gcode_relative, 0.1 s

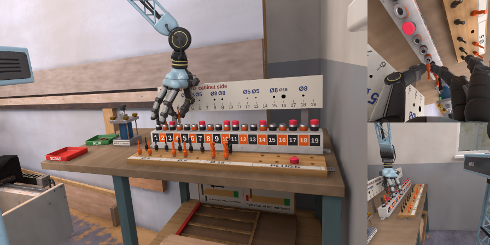R 608 -373 138, 10 14 -98, -72 69 3, 7, tips 0 -17 174, 30 95 176, 0 13 177, -30 95 176. Base. Camera -398 -556 311, 97 16 -20, 14 -98 -10

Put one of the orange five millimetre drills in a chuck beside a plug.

G91 G1 X0.0 Y0.5 Z-2.7 A0.0 B0.0 C0.0 S0.0
